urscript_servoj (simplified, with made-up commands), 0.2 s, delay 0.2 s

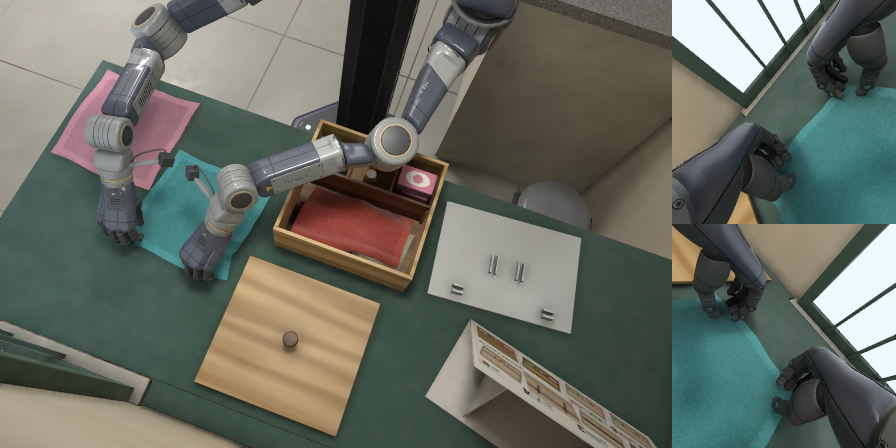R joints 51 63 -65 67 61 -63 -10, 629 -329 22, -1 0 -100, 96 28 -1, 16, tips 15 32 124, 21 62 126, 4 64 126, -12 62 122, -27 64 109. L joints -19 78 -77 31 53 -54 33, 644 -169 23, 0 0 -100, -92 40 0, 16, tips 15 -33 124, 21 -64 126, 4 -64 127, -13 -62 122, -27 -64 110. Torso joints 501. Base. Camera 896 139 1130, -36 -6 -93, -32 94 7
right: servoj([0.8911, 1.1060, -1.1403, 1.1768, 1.0707, -1.1082, -0.1683])
right: rq_move(212)
right: set_thumb([0.015, 0.032, 0.124])
right: set_index([0.021, 0.062, 0.126])
right: set_middle([0.004, 0.064, 0.126])
right: set_ring([-0.012, 0.062, 0.122])
right: set_little([-0.027, 0.064, 0.109])
left: servoj([-0.3348, 1.3592, -1.3365, 0.5466, 0.9243, -0.9390, 0.5795])
left: rq_move(212)
left: set_thumb([0.015, -0.033, 0.124])
left: set_index([0.021, -0.064, 0.126])
left: set_middle([0.004, -0.064, 0.127])
left: set_ring([-0.013, -0.062, 0.122])
left: set_little([-0.027, -0.064, 0.110])
set_torso([0.501])
set_base([0.000, 0.000, 0.0000])

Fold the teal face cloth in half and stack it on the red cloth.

right: servoj([0.9652, 1.0885, -1.1400, 1.3270, 1.0553, -1.1721, -0.1172])
right: rq_move(182)
right: set_thumb([0.015, 0.025, 0.124])
right: set_index([0.021, 0.069, 0.126])
right: set_middle([0.004, 0.068, 0.125])
right: set_ring([-0.013, 0.068, 0.122])
right: set_little([-0.027, 0.070, 0.109])
left: servoj([-0.2380, 1.3605, -1.3514, 0.7798, 0.8709, -1.0423, 0.6948])
left: rq_move(184)
left: set_thumb([0.015, -0.026, 0.124])
left: set_index([0.021, -0.067, 0.126])
left: set_middle([0.004, -0.067, 0.125])
left: set_ring([-0.013, -0.068, 0.122])
left: set_little([-0.027, -0.070, 0.110])
